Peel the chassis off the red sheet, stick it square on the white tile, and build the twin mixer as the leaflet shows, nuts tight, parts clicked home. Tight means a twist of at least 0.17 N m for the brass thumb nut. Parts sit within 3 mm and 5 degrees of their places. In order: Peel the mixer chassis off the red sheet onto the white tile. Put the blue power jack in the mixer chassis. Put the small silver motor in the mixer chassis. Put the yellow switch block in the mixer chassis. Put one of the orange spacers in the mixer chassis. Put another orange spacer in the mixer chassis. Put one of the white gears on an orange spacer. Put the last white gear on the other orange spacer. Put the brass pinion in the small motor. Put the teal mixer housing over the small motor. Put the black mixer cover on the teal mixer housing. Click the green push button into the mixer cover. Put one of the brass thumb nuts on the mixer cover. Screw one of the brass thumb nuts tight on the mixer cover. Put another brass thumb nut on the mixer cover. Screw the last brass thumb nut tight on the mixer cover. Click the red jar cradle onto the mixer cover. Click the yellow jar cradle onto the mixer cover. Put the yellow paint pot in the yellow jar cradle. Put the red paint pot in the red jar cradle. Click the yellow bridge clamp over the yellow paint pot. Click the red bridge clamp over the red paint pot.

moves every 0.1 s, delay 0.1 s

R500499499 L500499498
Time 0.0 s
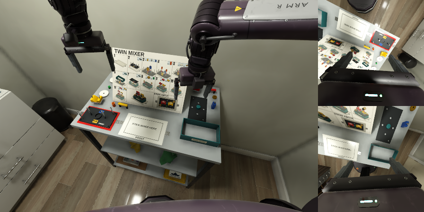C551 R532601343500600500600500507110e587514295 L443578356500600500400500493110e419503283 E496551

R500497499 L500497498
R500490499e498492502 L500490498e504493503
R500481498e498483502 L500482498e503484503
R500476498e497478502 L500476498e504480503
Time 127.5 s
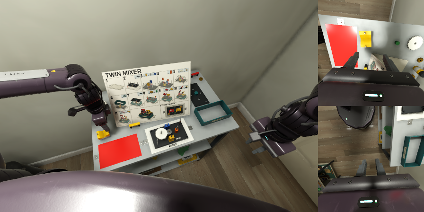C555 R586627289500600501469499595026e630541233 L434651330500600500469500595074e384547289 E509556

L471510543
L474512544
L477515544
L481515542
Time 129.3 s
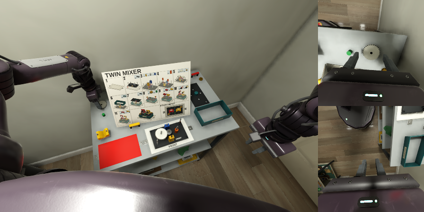C556 R586627289500600501469500595026e630541233 L413663368500600500469500595074e400554305 E509556

L501508499
L502517499
L502518499
L501513499
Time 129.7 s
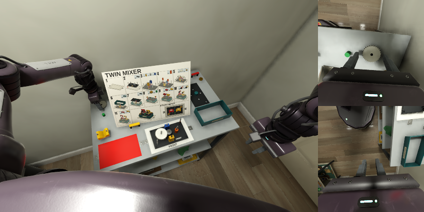C556 R586627289500600501469499595026e630541233 L413668368500600500469500595074e402557306 E509556

L501506499
L500501498
hold
L500499499501500500460
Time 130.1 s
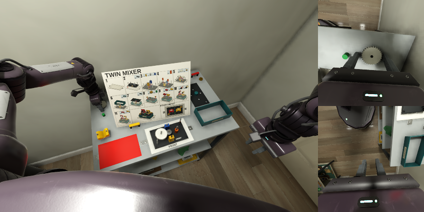C556 R586627289500600501469500595026e630541232 L414671368500600500469500595074e403559307 E509556

L500499499501500500460
L500499499500500500460
L500499499
L500499498500500500460
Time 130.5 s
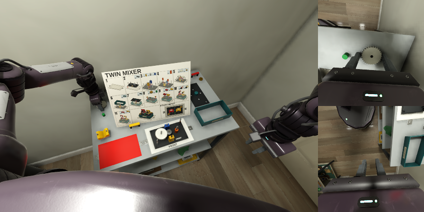C556 R586627289500600501469499595026e630541233 L414671368500600500469500595060e403559306 E509556

L499499498500500500460
L499499499500500500490
L500500499500500500490
L501500499500500500490
hold
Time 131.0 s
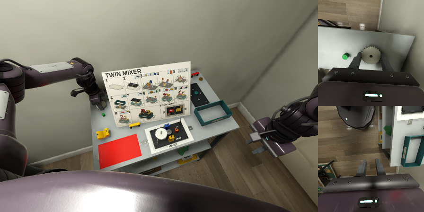C556 R586627289500600501469500595026e630541233 L414671368500600500469500595055e403559306 E509556

L500499498
hold
hold
hold
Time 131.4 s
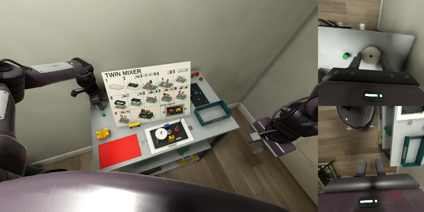C556 R586627289500600501469500595026e630541233 L414671368500600500469500595055e403559306 E509556

L500486498
L502472494
L507466482e482477489
L512466468
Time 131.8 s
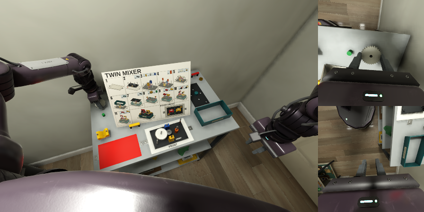C556 R586627289500600500469500595026e630541232 L414663366500600501469499595055e400555304 E509556

L516467460
L519469458
L522472459
L525476459
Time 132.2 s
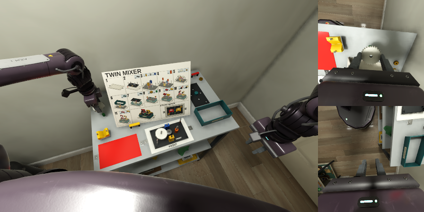C555 R586626289500600501469499595026e630541233 L422649350500600501469499595055e388547294 E509556

L530483460
L535491460
L539497462
L542501465e510497514
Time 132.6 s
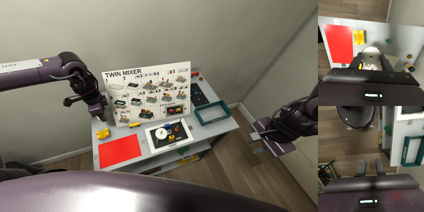C555 R586626289500600501469500595026e630541233 L436643332500600501469499595055e383546288 E509556

L545501471
L547501476
L550501480
L552500484e537501534
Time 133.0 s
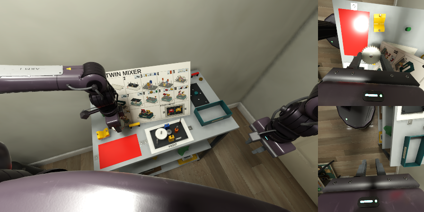C555 R586627289500600501469500595026e630541233 L456644320500600500469500595055e390546296 E509556

L552500489e544500534
L552500493e548502531
L553501497e549504527
L553501501e551505523
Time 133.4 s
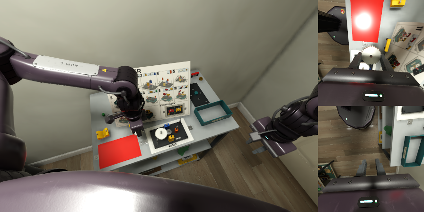C556 R586626289500600501469500595026e630541233 L479644316499600500469500595055e409546311 E509556

Re500500502 L552500504e551504518
L552500507e552502513
L551501509
L551500510
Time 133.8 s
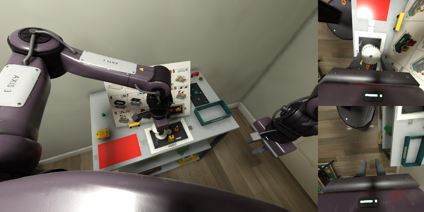C556 R586626289500600501469499595026e630542233 L503644318499600500469500595055e432547319 E509556

L545503510e547501501
L537505510e542496498
L523510507e529498498
L509513503
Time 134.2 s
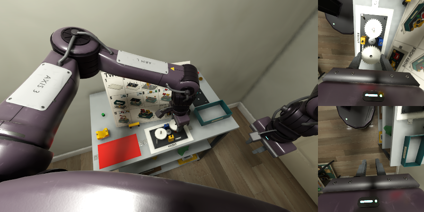C556 R586626289500600501469499595026e629542233 L521647323500600500469500595055e452548319 E509556

L501509501
L498503500
hold
hold
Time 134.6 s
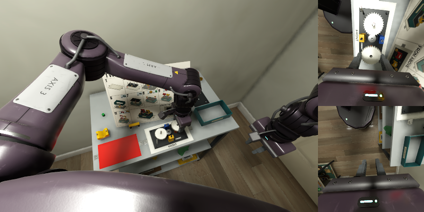C556 R586626289500600501469500595026e630542233 L523650324500600500469500595055e456549319 E509556

hold
hold
L498499499
hold
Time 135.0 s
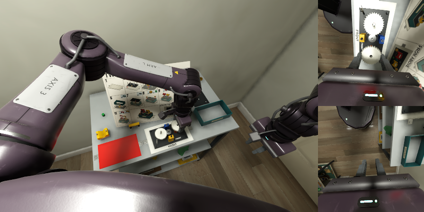C556 R586627289500600501469499595026e629542233 L523650324500600500469500595055e456549319 E509556

hold
hold
L499501499
L499503499
L498506499
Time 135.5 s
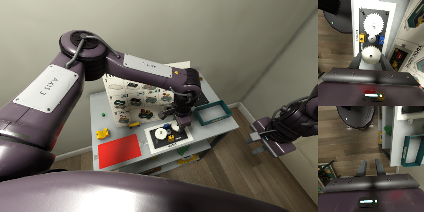C556 R586626289500600501469499595026e629542233 L523650324500600500469500595055e456550319 E509556

L498507499
L499504499
hold
hold
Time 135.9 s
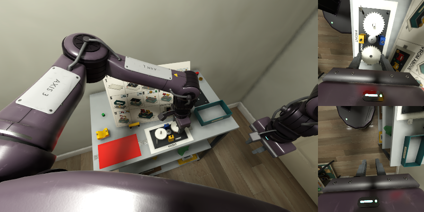C556 R586626289500600501469499595026e629542233 L523653324500600500469500595055e456551319 E509556

hold
L499506499
L499513499
L498515499
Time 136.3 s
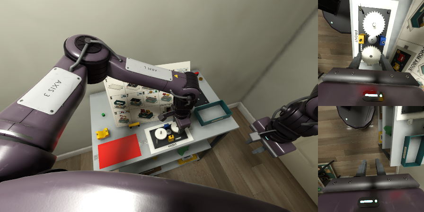C556 R586626289500600501469499595026e629542233 L523655324500600500469500595055e456552319 E509556

L498513500
L499509500
L499506499
L499503499
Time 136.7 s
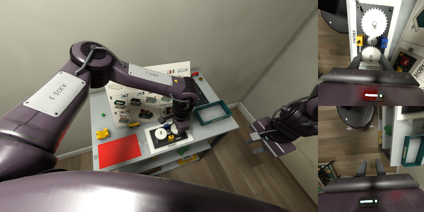C556 R586626289500600501469499595026e629542233 L523660324500600500469500595055e457555318 E509556

L498501499
hold
hold
L498501499500500500512
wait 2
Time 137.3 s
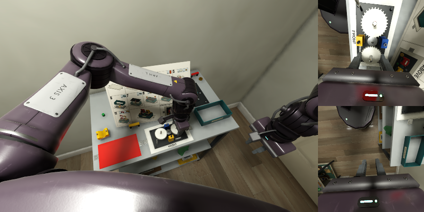C555 R586627289500600501469499595026e629542233 L523661324500600500469500595055e457556319 E509556

hold
hold
hold
L499499499
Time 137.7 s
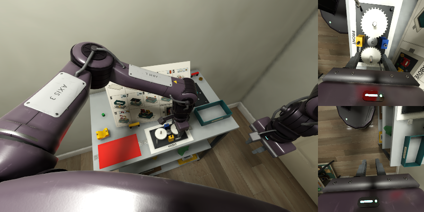C556 R586626289500600501469500595026e629542233 L522661324500600500469500595067e457556318 E509556

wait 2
L499485499
L498471500500500500468
Re500499501 L493460503501498499500e489476503
L486456507501497499500
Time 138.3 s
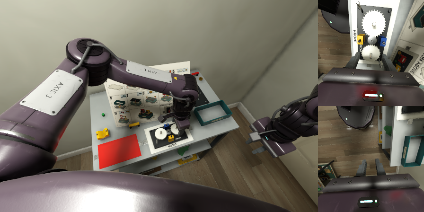C556 R586626289500600501469499595026e629542233 L522653324500600501469500595067e454550319 E509556

L475458515502495499500
L466465520503492499500
L463469523503491498500e464474496
L463469524503492498500e465471493
